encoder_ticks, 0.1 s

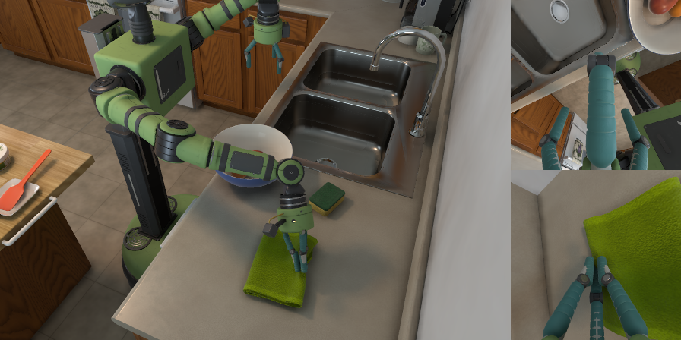R joints 96 26 -114 46 -114 70 104, 711 -391 50, 39 -55 -74, -91 -34 -23, 8. L joints 122 38 -88 104 -60 104 -110, 401 134 238, 0 0 -100, 0 -100 0, 102. Torso joints 704. Camera 819 -899 873, -29 65 -70, 92 40 -1
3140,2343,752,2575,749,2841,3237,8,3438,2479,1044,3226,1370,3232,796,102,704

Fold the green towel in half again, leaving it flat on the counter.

3164,2367,750,2630,744,2863,3254,6,3438,2479,1044,3227,1370,3232,798,102,704
